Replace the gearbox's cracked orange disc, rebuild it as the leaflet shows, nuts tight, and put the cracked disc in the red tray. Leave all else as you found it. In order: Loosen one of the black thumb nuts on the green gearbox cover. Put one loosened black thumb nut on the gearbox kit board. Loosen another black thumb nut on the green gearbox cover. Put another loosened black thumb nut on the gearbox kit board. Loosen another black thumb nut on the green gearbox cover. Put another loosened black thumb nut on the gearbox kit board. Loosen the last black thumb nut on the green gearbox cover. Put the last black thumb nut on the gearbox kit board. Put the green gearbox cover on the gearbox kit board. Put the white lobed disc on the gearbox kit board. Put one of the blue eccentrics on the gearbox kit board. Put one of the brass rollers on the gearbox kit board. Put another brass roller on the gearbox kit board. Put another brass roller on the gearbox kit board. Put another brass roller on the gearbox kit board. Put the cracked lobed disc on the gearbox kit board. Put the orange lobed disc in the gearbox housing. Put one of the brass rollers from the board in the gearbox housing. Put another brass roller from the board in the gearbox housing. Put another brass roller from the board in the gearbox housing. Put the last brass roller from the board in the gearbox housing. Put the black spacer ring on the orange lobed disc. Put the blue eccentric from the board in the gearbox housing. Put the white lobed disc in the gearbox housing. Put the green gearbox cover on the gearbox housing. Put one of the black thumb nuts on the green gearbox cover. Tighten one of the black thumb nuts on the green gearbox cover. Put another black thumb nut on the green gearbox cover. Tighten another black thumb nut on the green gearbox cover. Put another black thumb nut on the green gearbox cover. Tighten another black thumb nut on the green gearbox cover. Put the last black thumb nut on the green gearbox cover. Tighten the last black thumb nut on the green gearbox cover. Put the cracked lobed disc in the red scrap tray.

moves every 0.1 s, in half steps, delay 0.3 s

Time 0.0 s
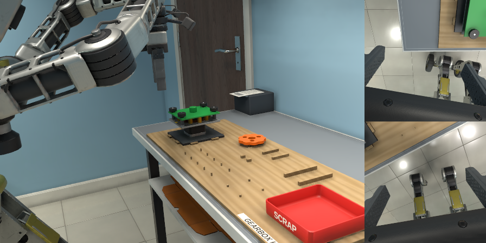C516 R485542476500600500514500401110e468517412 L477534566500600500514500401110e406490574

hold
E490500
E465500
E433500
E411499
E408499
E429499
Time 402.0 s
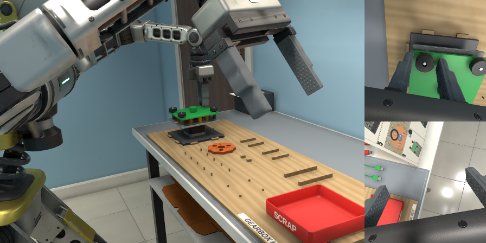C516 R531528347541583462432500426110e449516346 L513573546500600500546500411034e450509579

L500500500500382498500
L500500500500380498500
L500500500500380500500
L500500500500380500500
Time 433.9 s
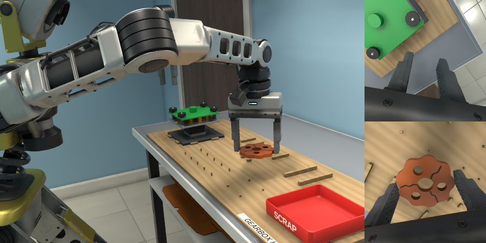C516 R540579440500600500407500536078e487511393 L486555549500600500413500549035e430515591

R539500386e490510466
R537500390
R534498401498502498500
R528500419498504500500
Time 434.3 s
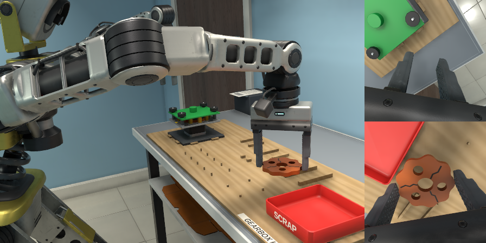C516 R548579415500600501407499538078e485514383 L486555549500600500413500549035e430515591

R521500443
R511500466
hold
hold
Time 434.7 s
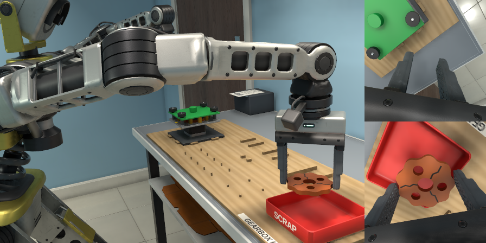C516 R554579397500600500408500539078e484517380 L486555549500600500413500549035e430515591

hold
hold
R502520500
R502540502
R500554500
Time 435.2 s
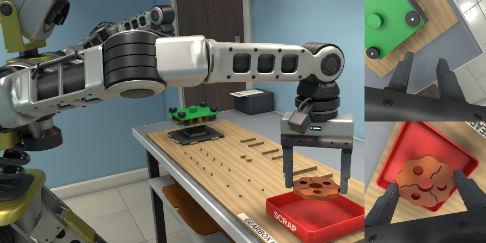C516 R554579396500600500408500539078e484518380 L486555549500600500413500549035e430515591

R500552500500500498500
R500542500
R500530500
R500516500
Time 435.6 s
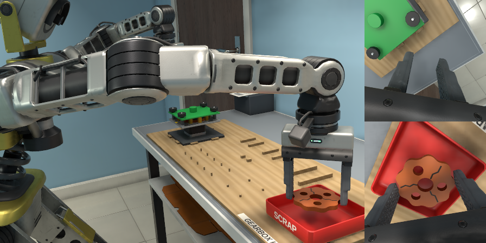C516 R555588396500600500408500539078e485522380 L486555549500600500413500549035e430515591

hold
hold
R500500500500500500514
R500500500500500500510
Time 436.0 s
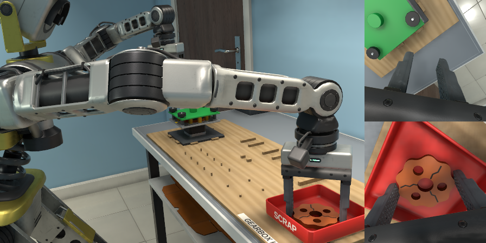C516 R555593396500600500408500539078e485524380 L486555549500600500413500549035e430515591

hold
hold
R500496500
R500480500
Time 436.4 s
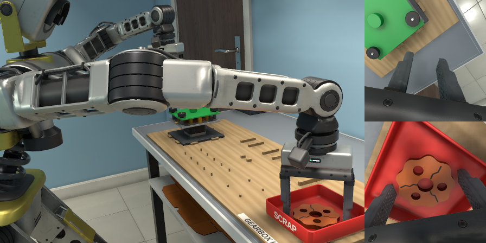C516 R555593396500600500408500539088e485524380 L486555549500600500413500549035e430515591

R500458500
R498434500
R494416500
R478406497
